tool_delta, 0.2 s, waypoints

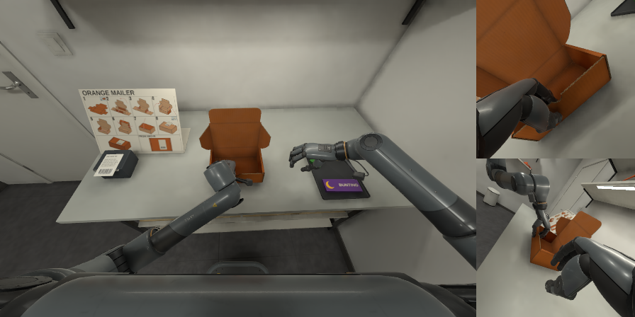R 233 499 352, -30 95 10, -89 -32 33, 30, tips 17 23 123, 26 70 125, 6 70 124, -15 71 121. L -33 582 343, -1 100 -1, -6 -1 -100, 0, tips 17 -42 122, 24 -56 124, 6 -56 123, -13 -54 121. Base. Head 0 52. Camera 1444, 0 79 61, 100 0 0

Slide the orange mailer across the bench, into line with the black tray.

R493464499505495524508t500494500i500505500m500505500r500505500 L500500504500500500500t500501500i500499500m500499500r500499500 B500500500 E500500
